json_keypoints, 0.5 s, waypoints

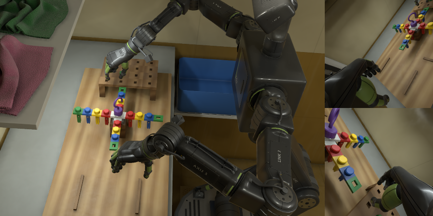R 558 -195 128, 15 -10 -98, 91 40 10, 22, tips 15 21 124, 15 73 126, 6 43 74, -10 40 66, -21 39 60. L 437 355 231, 0 2 -100, -90 44 1, 66, tips 15 -6 124, 21 -87 125, 4 -87 125, -13 -87 121, -27 -87 110. Base. Camera 388 1103 1161, -2 -74 -67, -100 -3 6
{"right": {"points": [540.3, -183.6, 246.5, 539.1, -204.0, 126.4, 577.7, -187.0, 130.6], "thumb": [14.9, 20.8, 124.3], "index": [14.9, 73.0, 125.6], "middle": [5.9, 43.4, 73.9], "ring": [-10.1, 40.2, 65.8], "little": [-21.1, 39.2, 59.7]}, "left": {"points": [436.5, 352.6, 350.5, 398.0, 373.2, 230.8, 475.3, 335.8, 230.3], "thumb": [14.6, -6.5, 124.0], "index": [21.4, -87.2, 125.2], "middle": [3.8, -87.4, 124.9], "ring": [-12.9, -86.7, 121.5], "little": [-26.9, -87.0, 109.8]}, "base": [0.0, 0.0, 0.000]}

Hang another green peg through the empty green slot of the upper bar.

{"right": {"points": [535.8, -265.3, 230.6, 515.1, -265.9, 110.6, 557.3, -265.1, 110.7], "thumb": [15.0, 20.6, 124.4], "index": [14.7, 72.5, 125.6], "middle": [5.8, 43.7, 73.8], "ring": [-10.2, 40.2, 66.0], "little": [-21.1, 39.2, 59.4]}, "left": {"points": [436.4, 351.8, 351.0, 397.9, 372.5, 231.3, 475.3, 335.0, 230.8], "thumb": [15.2, -6.0, 124.6], "index": [21.4, -87.1, 125.2], "middle": [3.8, -87.3, 125.0], "ring": [-12.9, -86.9, 121.5], "little": [-27.2, -89.7, 108.8]}}
